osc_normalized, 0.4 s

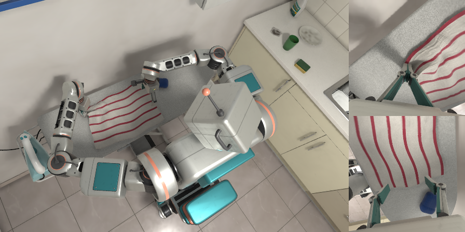R 504 54 953, 0 0 -100, 100 0 0, 111. L 579 415 897, 0 0 -100, -71 -71 0, 0. Camera -42 426 2141, 28 -34 -90, -50 -85 17

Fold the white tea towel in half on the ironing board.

[0.000, 0.000, 0.000, 0.000, 0.000, 0.000, -0.54, 0.085, 0.022, -0.018, 0.013, 0.009, -0.202, 1.00]
